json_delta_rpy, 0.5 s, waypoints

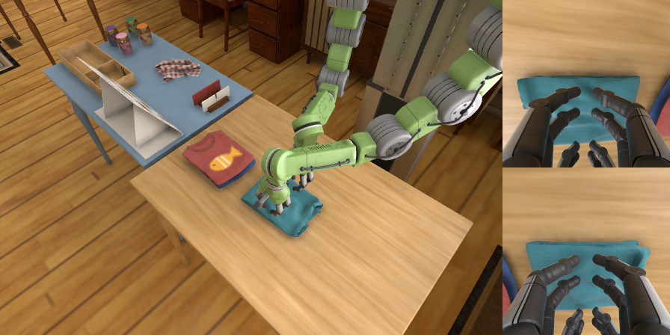R 379 -105 65, 8 -4 -100, -4 100 -4, 17, tips 18 -16 147, 18 18 147, -18 17 147, -18 -17 147. L 499 -99 65, -6 -13 -99, 5 -99 13, 16, tips 18 16 147, 18 -16 147, -18 -17 147, -18 16 147. Base. Camera 934 279 972, -43 -46 -78, -70 71 -4

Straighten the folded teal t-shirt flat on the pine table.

{"right": {"position": {"x": 5.6, "y": -59.9, "z": -17.1}, "rotation": {"roll": 0.0, "pitch": -0.4, "yaw": 0.0}, "grip": 0.11, "thumb": {"thumb_x": 0.0, "thumb_y": 1.0, "thumb_z": 0.0}, "index": {"index_x": 0.0, "index_y": -2.0, "index_z": 0.0}, "middle": {"middle_x": 0.0, "middle_y": -2.0, "middle_z": 0.0}, "ring": {"ring_x": 0.0, "ring_y": 2.0, "ring_z": 0.0}}, "left": {"position": {"x": 3.0, "y": -59.1, "z": -15.8}, "rotation": {"roll": 0.8, "pitch": -0.9, "yaw": 0.0}, "grip": 0.11, "thumb": {"thumb_x": 0.0, "thumb_y": -1.0, "thumb_z": 0.0}, "index": {"index_x": 0.0, "index_y": 1.0, "index_z": 0.0}, "middle": {"middle_x": 0.0, "middle_y": 2.0, "middle_z": 0.0}, "ring": {"ring_x": 0.0, "ring_y": -1.0, "ring_z": 0.0}}, "base": {"forward": 0.1, "left": 0.1, "turn_left": 0.0}}
